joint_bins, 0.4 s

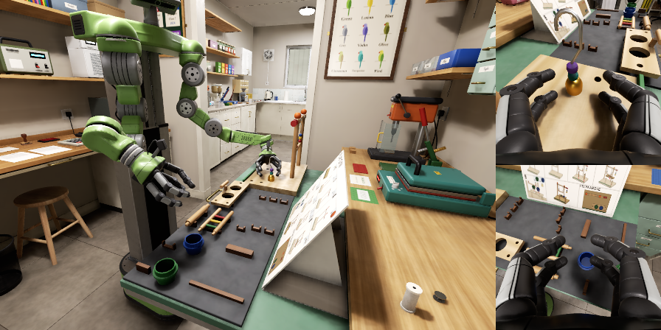R joints 48 -25 54 87 88 -116 71, 480 -363 180, 71 33 -63, 42 -91 -1, 35, tips 18 -26 147, 18 26 146, -18 26 146, -18 -26 147. L joints 32 -15 55 41 102 -110 23, 520 201 66, 43 -81 -40, -89 -45 -5, 68, tips 19 42 146, 18 -41 146, -18 -41 146, -18 41 147. Torso joints 671. Base. Camera 880 -791 462, -41 85 -33, 90 44 3

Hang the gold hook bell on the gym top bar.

72 120 137 129 104 122 149 73 128 128 128 128 128 128 128 128 128 128 128 128 155 122 152 125 151 82 156 153 128 128 128 128 128 128 128 128 128 128 128 128 128 128 128 128
